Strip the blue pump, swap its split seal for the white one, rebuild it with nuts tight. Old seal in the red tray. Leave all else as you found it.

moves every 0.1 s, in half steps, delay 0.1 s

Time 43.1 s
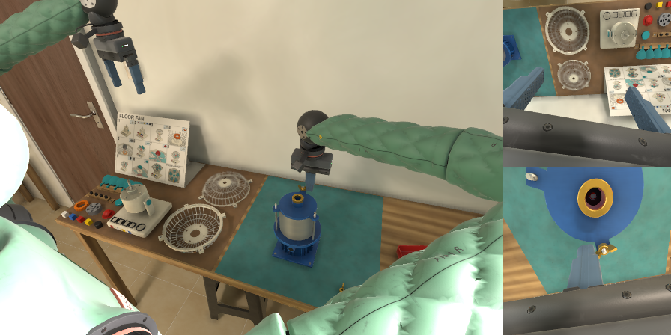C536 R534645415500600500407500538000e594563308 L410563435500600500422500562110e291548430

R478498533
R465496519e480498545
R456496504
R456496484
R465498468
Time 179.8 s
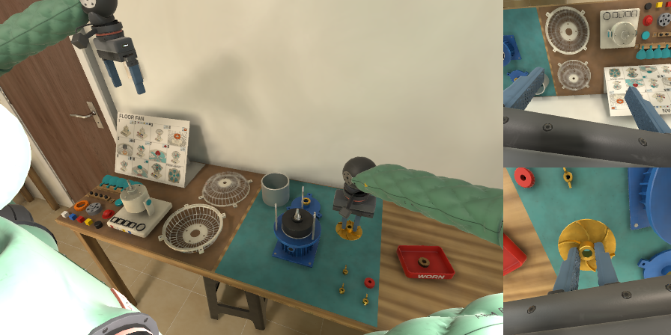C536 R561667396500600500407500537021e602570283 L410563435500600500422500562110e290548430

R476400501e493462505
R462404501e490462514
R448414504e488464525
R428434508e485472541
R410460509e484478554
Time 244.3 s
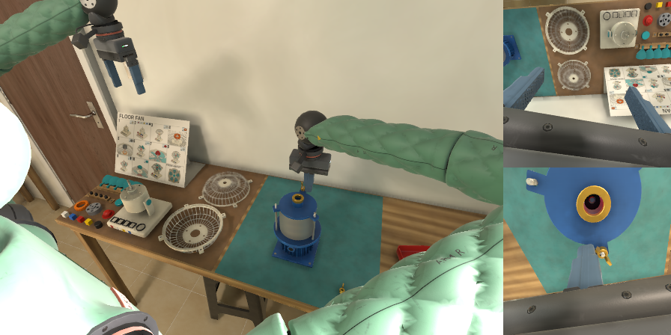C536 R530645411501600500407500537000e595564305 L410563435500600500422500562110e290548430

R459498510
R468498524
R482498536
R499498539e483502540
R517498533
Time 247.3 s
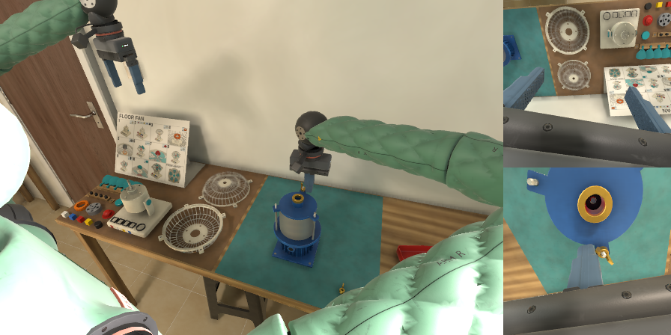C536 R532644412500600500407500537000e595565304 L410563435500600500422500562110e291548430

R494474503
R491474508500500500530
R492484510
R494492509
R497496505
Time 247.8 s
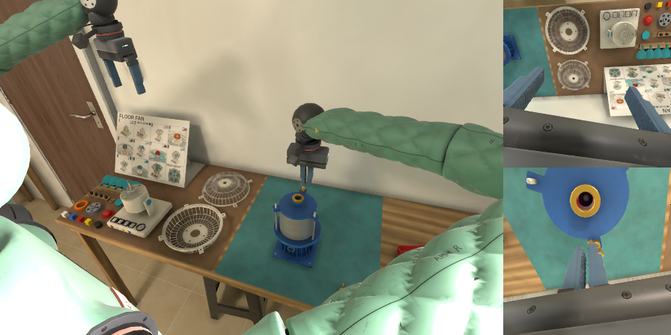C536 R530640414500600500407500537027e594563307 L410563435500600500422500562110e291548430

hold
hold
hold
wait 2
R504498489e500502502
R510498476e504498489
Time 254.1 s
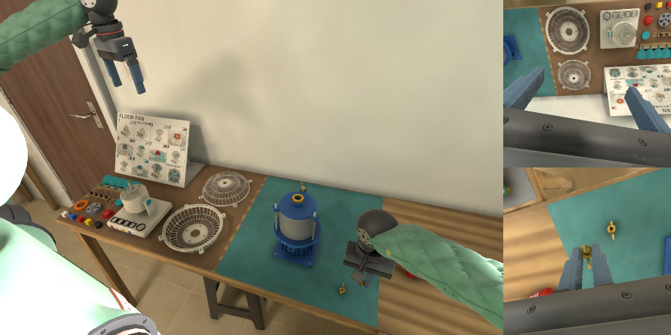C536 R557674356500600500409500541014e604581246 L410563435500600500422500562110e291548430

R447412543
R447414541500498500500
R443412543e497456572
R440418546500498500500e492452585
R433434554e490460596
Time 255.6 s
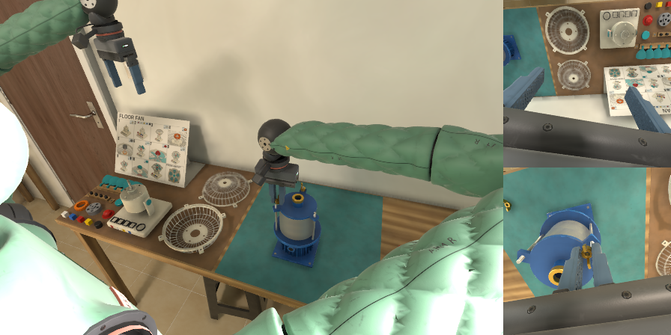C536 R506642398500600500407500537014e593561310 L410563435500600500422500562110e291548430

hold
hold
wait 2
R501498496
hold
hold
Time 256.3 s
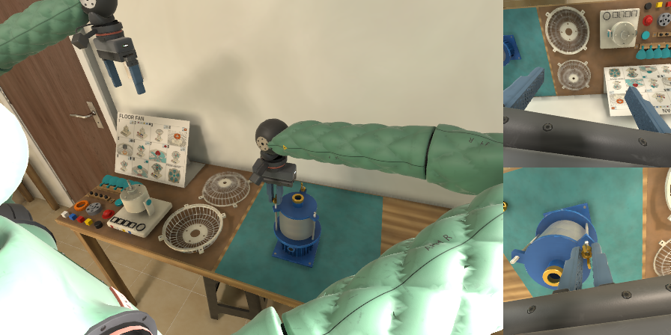C536 R506642399500600500407500537014e592561310 L410563435500600500422500562110e291548430

hold
R502500498
R502504498
R499508496
R499508496
R502508498
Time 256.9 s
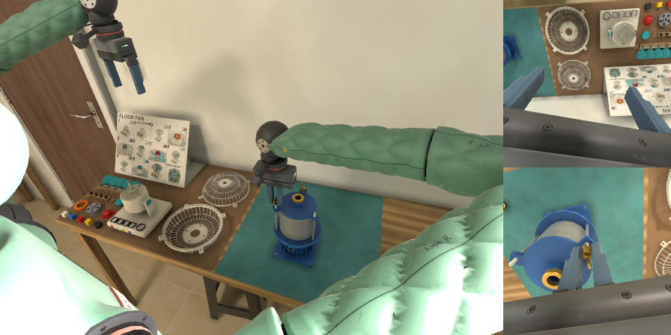C536 R506644399500600500407500537014e593562310 L410563435500600500422500562110e291548430

R502510498
R499510496
R499508496
R501508496
R501508496
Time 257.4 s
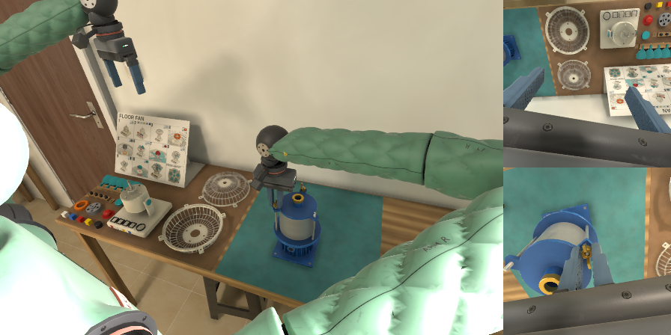C536 R506647399500600500407500537014e593564311 L410563435500600500422500562110e291548430

hold
hold
R501498496500500500514
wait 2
R501496496
R500486498
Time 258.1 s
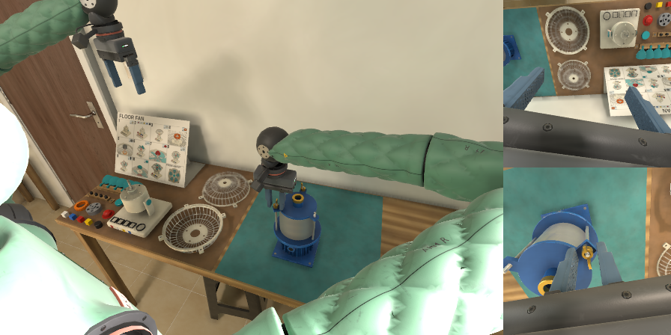C536 R506647399500600500407500537028e593564311 L410563435500600500422500562110e291548430

R500476498
R499468496
R499464496500500500472
R492476501
R485490505e486492525
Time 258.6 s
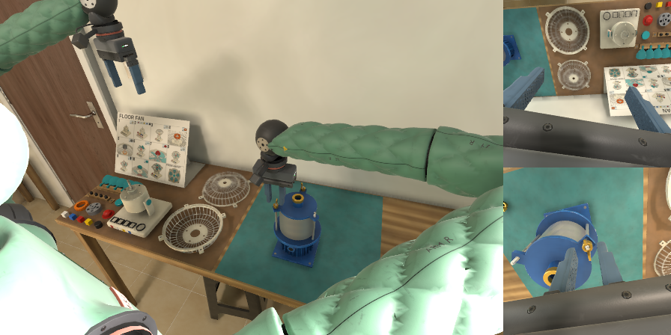C536 R506641399500600500407500537026e592561310 L410563435500600500422500562110e291548430

R477500506
R475504509
R485514505
R496522501
R514516510
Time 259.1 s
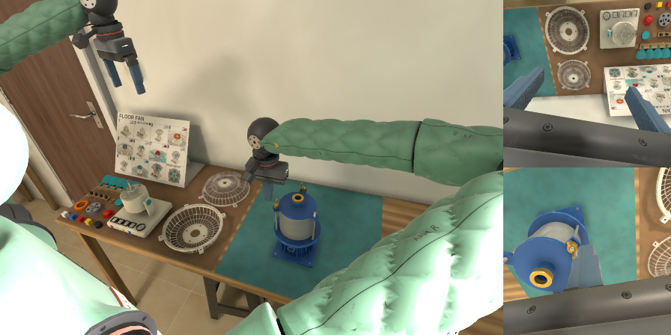C536 R501643401500600500407500537000e590562316 L410563435500600500422500562110e291548430

R528504519
R539498513
R542498496
R539498478e513504471
R528496464
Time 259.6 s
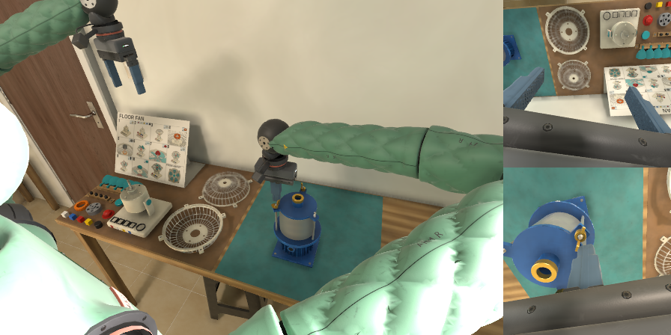C536 R509645403500600500407500537000e593563310 L410563435500600500422500562110e291548430

R510496455
R493498452
R475498464
R463498478
R456498496
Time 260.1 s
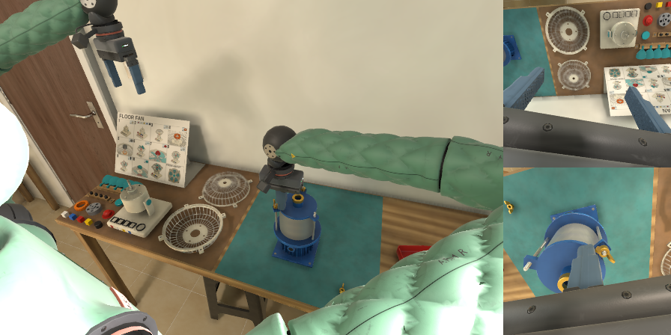C536 R508645393500600501407500537000e594563306 L410563435500600500422500562110e291548430

R459498512e480498546
R471498528e480496546
R487498537
R505498538
R523498534
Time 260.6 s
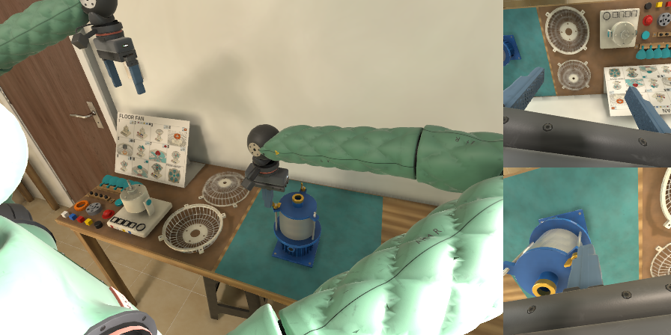C536 R500645400500600500407500537000e590562316 L410563435500600500422500562110e291548430

R536498520
R544498504
R540496486
R535496471
R518498458e511502471
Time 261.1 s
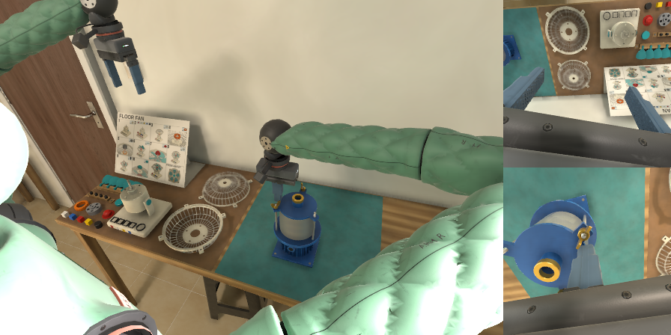C536 R510645402500600500407500537000e594564309 L410563435500600500422500562110e291548430

R499498453e506498480
R482498459e499496496
R467498468e496502511
R459498487e488500531
R458498504e482502544
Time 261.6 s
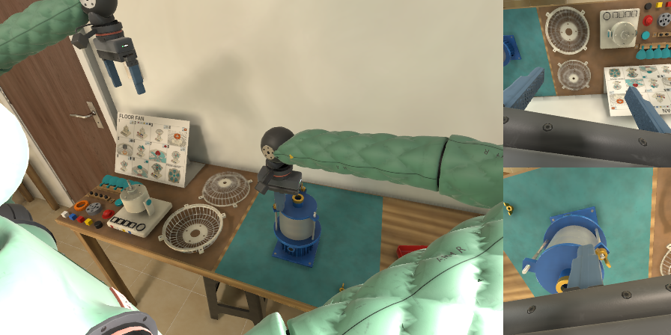C536 R506645393500600500407500537000e594562307 L410563435500600500422500562110e291548430

R465498521
R478498535
R497498539
R515498536
R530496527
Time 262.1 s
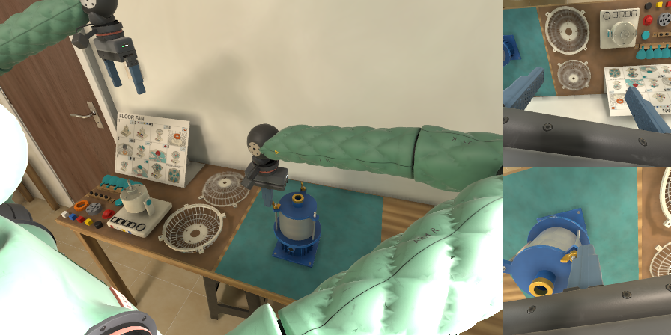C536 R501645401500600500407500537000e590563316 L410563435500600500422500562110e291548430

R541496515
R542498494e512506477
R540498476e512502469
R527496462
R510498455
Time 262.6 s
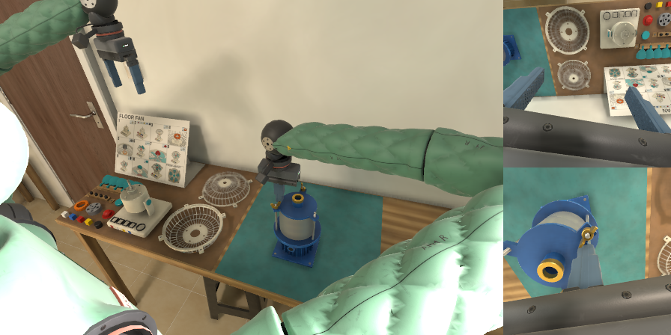C536 R511645401500600500407500537000e594563308 L410563435500600500422500562110e291548430

R490498457
R474498462
R461498477
R456498494
R460498516e481498548
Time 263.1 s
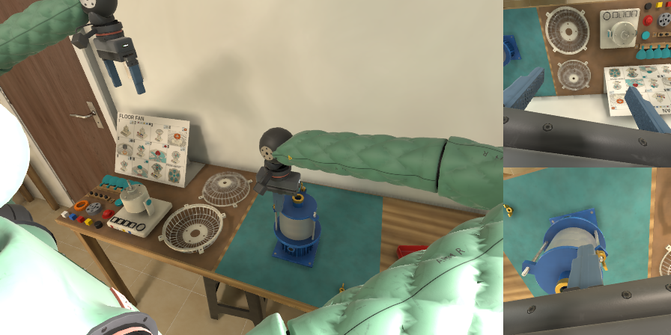C536 R505645393500600500407500537000e594563308 L410563435500600500422500562110e291548430

R469498530e481498548
R489498537e483502540
R505498536
R513498528
R513496516
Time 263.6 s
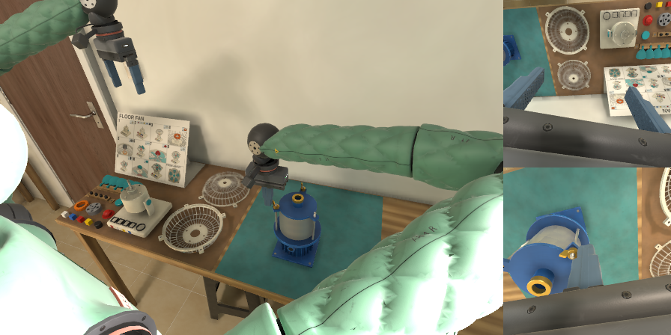C536 R501645402500600500407500537000e590562316 L410563435500600500422500562110e291548430

R507488505
R504480497
R504474491
R508472486500500500530
R509482484
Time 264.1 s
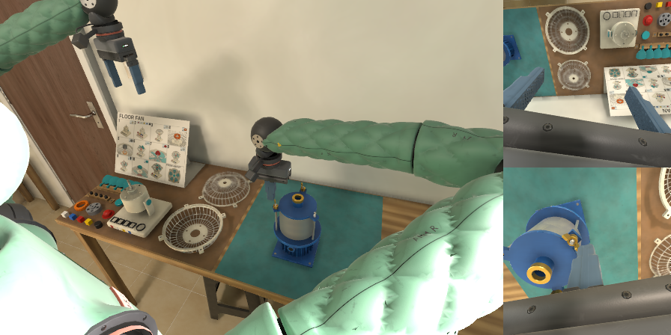C536 R503641403500600500407500537000e591561314 L410563435500600500422500562110e291548430

R509494484
R506498489
hold
hold
hold
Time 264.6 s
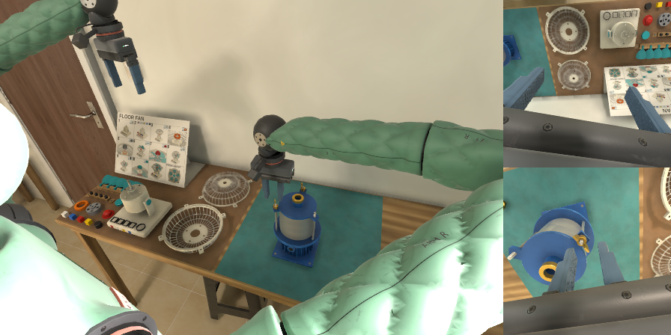C536 R505640401500600500407500537030e592561312 L410563435500600500422500562110e291548430

hold
hold
R510498490
R521498480
R536498463e518506458
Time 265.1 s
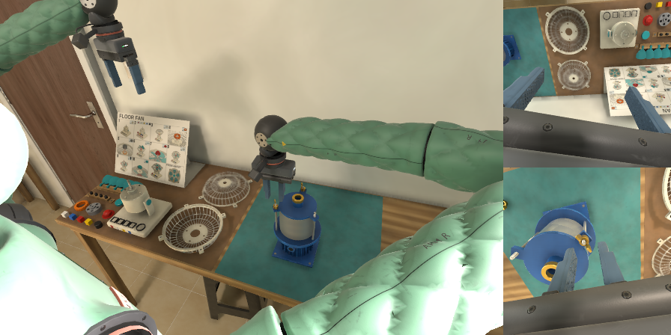C536 R507640399500600500407500537030e593561309 L410563435500600500422500562110e291548430

R553496447e524502434
R569496434
R575498425
R579502424e527522397
R579510424e523520394
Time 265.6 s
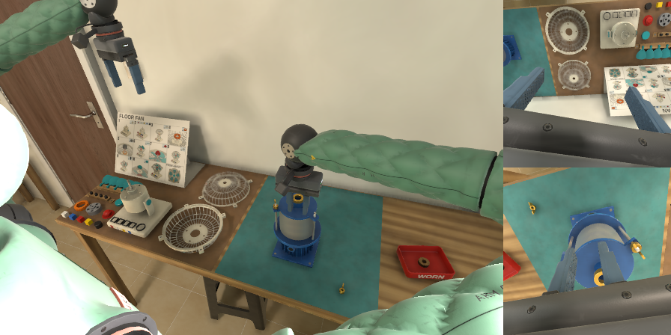C536 R525640382500600500407500537030e601564283 L410563435500600500422500562110e291548430

R576528429e518528401
R567546436
R555566449500502498500
R548584454
R541588460e503542465
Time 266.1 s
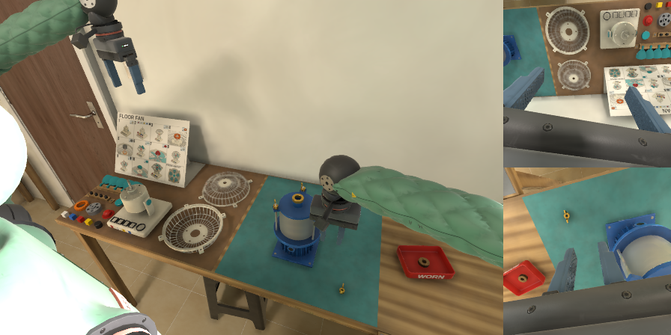C536 R542655366500600500407500538030e604574259 L410563435500600500422500562110e290548430

R538594462e504540467
R529592470e504540479
R520586478e503534495
R513576485
R507558493
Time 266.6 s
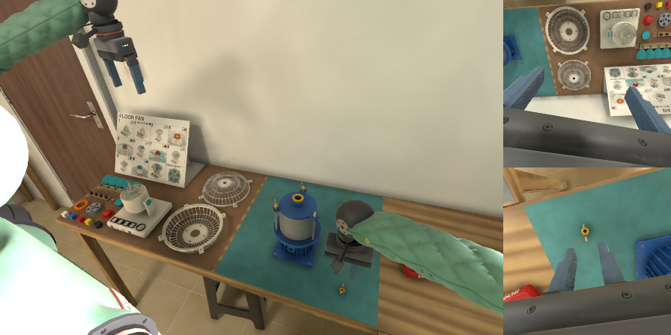C536 R550680359500600500407500538030e605584253 L410563435500600500422500562110e291548430

R501538496
R500524498
R498508498
hold
hold
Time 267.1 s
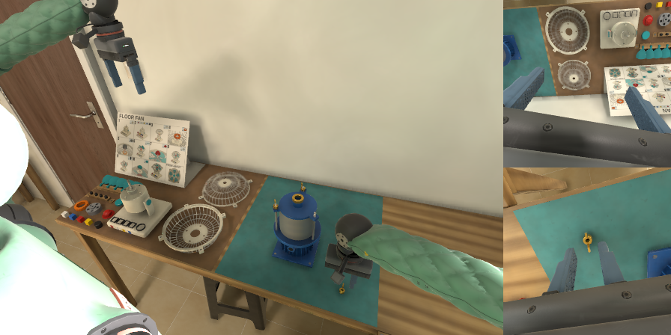C536 R550687358500600500407500538030e605587254 L410563435500600500422500562110e291548430

hold
hold
hold
R500498500
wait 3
R500506498500504500500
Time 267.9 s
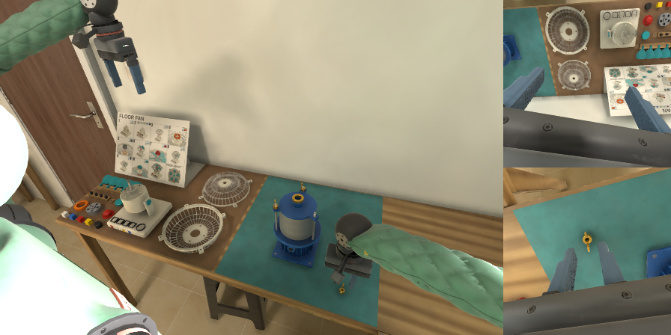C536 R550687359500600500407500538030e605587254 L410563435500600500422500562110e291548430

R500518498500506500500
R500530498500506500500
R500540500
R500536500
R500526498e501508516
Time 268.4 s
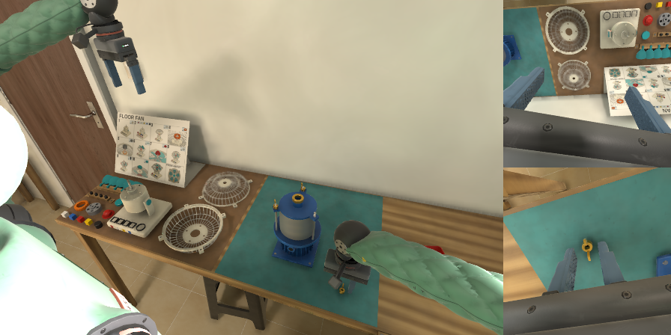C536 R550696359500600500409500541030e605591257 L410563435500600500422500562110e291548430

R500514498
R500506498
hold
hold
R500498498500502500476
hold
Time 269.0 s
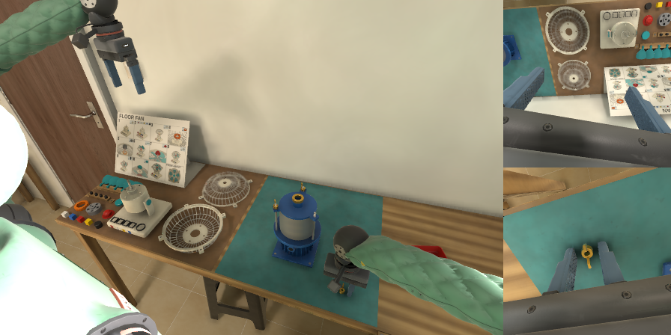C536 R550698359500600500409500542030e605591258 L410563435500600500422500562110e291548430

hold
hold
hold
hold
R500488498
R500474498
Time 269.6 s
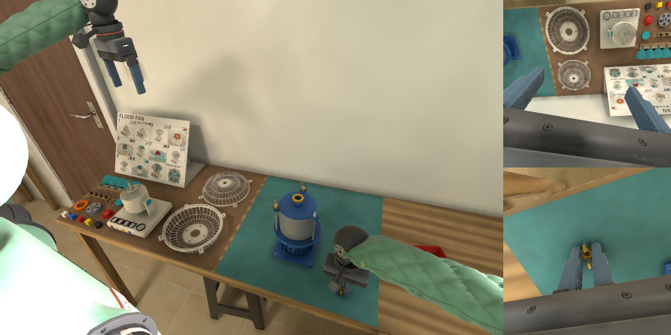C536 R550697359500600500409500542014e605591258 L410563435500600500422500562110e291548430

R498452500
R496432503
R490414512500498500500e501466504
R487406519500496500500e499460516
R483400528e500458522
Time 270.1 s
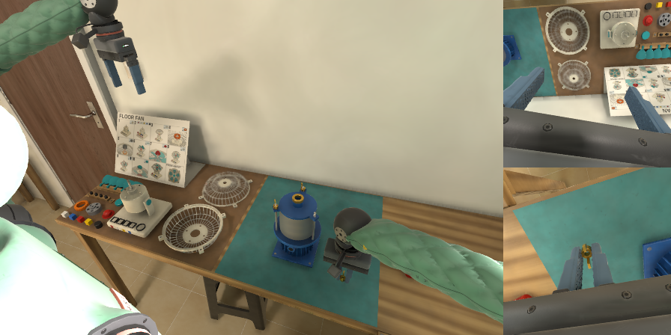C536 R548678361500600500409500541014e605583256 L410563435500600500422500562110e291548430

R480400532500498500500e498458533
R480402532500498500500e497458535
R480402532500498500500e497462535
R478404535500496500500e495460540
R477412537e493460548
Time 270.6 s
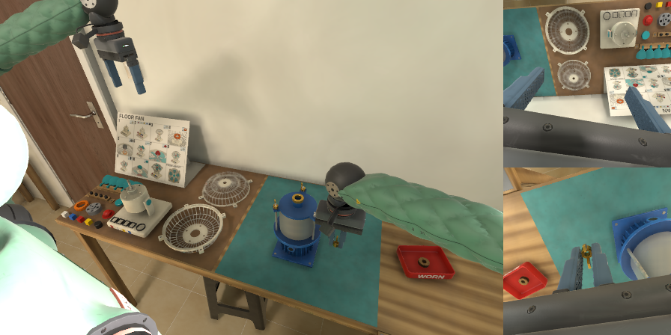C536 R543652371500600500408500539014e604572263 L410563435500600500422500562110e291548430

R469432549e491470569
R465456560500498500500e491474579
R468480557e489486580
R472494546e490492565
R481500530
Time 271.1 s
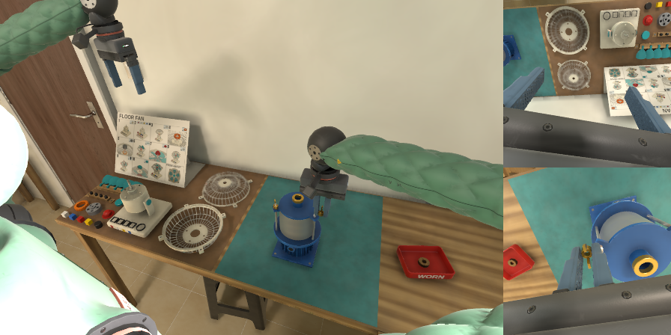C536 R534641386500600500407501538014e601565281 L410563436500600500422500562110e291548430

R490500514
R496498503
hold
hold
hold
